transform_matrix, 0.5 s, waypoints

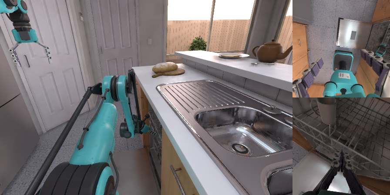R 653 -494 572, 25 -65 -72, -94 -35 0, 0. L 656 122 1118, 0 -1 -100, 34 -94 0, 116. Camera -169 -276 1240, 90 -18 -40, -21 -98 -3
right matrix: 0.246 -0.937 0.246 0.653 -0.672 -0.348 -0.654 -0.494 0.699 -0.004 -0.715 0.572; gripper: 0.000
left matrix: 0.939 0.343 -0.002 0.656 0.343 -0.939 -0.005 0.122 -0.003 0.004 -1.000 1.118; gripper: 0.116

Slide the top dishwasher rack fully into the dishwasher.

right matrix: 0.245 -0.938 0.247 0.653 -0.667 -0.348 -0.659 -0.540 0.703 -0.003 -0.711 0.573
left matrix: 0.939 0.343 -0.002 0.656 0.343 -0.939 -0.006 0.123 -0.004 0.005 -1.000 1.118
